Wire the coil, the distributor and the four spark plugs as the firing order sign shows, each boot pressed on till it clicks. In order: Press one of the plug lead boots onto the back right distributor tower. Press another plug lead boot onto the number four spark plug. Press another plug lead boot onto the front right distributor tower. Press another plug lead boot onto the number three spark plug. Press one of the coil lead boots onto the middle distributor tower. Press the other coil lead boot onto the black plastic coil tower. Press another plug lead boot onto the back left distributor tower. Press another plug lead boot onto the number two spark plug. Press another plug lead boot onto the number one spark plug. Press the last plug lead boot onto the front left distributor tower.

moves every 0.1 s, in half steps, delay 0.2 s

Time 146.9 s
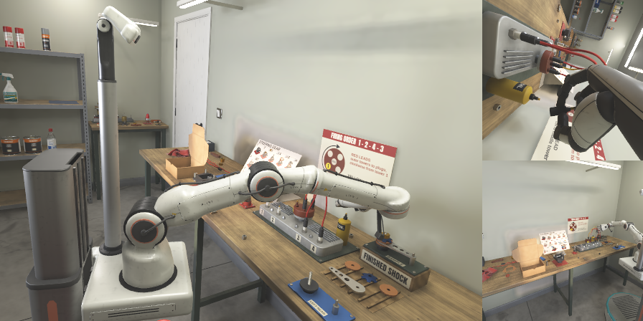C516 R628620537544543578413498550000t522551654i536580657m509564589r486561580l469560572e528578462

R491514549t505518492i494483490
R492510541
R495506527
R496502515
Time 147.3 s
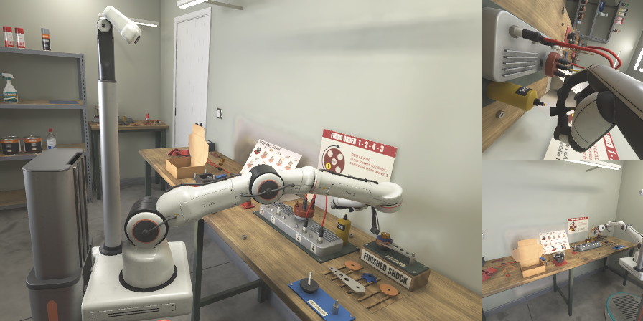C516 R627625547543547577413500549000t521551654i536580657m509564589r486561580l469560572e528580467

hold
R498498500
R498498498
hold
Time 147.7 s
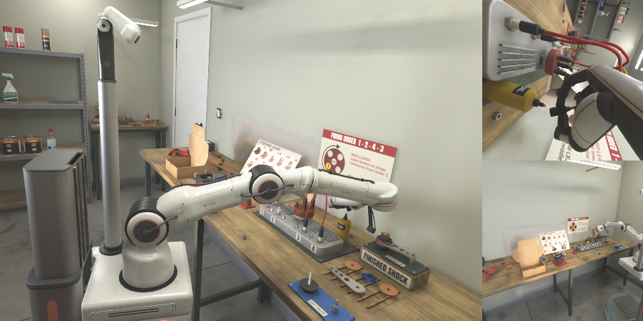C516 R627626550543547577413500549000t521551654i536580657m509564589r486561580l469560572e528580468

R498498498500500502500t506521490i494480488
R498498498499506510500t507529484i495473482m500500501
R500502496500510520500t508530483i499470479
R499500494503512526500t508531482i506468477
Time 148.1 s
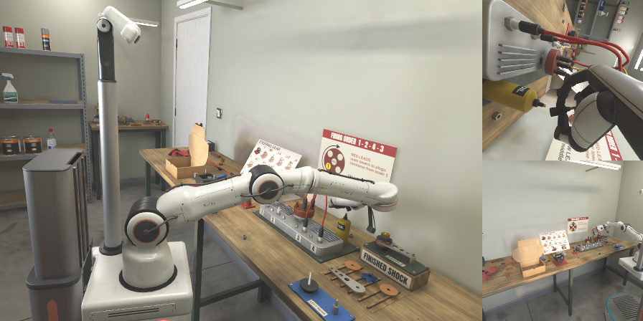C516 R627626550543548577413498550001t521551654i529582658m509564589r486561580l469560572e528581468

R499504494503512526500
R500500496503512526500
R500502496501510524500
R500504496502506514500
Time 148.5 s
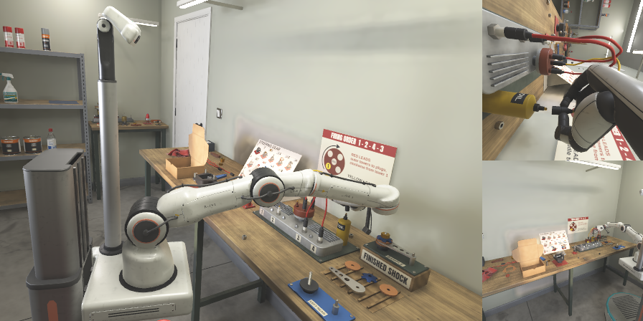C516 R627627549540554574420482557000t520551653i526582658m509564590r486561579l469560572e529583467

R498508498
R498510498
R498512498
R498514498
